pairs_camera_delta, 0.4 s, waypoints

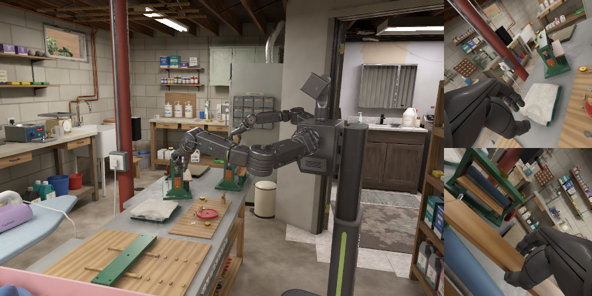R 85 -31 2092, -7 93 36, -99 -11 9, 31, tips 13 17 104, 17 60 105, 4 61 105, -11 61 102, -23 57 91. L -176 88 1355, -8 93 37, 65 33 -68, 23, tips 13 -22 104, 20 -57 106, 6 -57 105, -8 -34 55, -18 -33 50. Base. Camera 667, 2 -98 -20

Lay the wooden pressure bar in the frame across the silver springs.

R: position x=-1 y=+37 z=+7 rotation rx=-9.8 ry=+4.6 rz=-2.3 grip=-15 thumb thumb_x=+1 thumb_y=+23 thumb_z=-6 index index_x=+0 index_y=-12 index_z=-3 middle middle_x=+0 middle_y=-7 middle_z=-2 ring ring_x=+0 ring_y=-3 ring_z=+0 little little_x=+0 little_y=+0 little_z=+0 | L: position x=+0 y=+0 z=+0 grip=+1 thumb thumb_x=+0 thumb_y=+0 thumb_z=+0 index index_x=+0 index_y=+0 index_z=+0 middle middle_x=+0 middle_y=+0 middle_z=+0 ring ring_x=+0 ring_y=+0 ring_z=+0 little little_x=+0 little_y=+0 little_z=+0
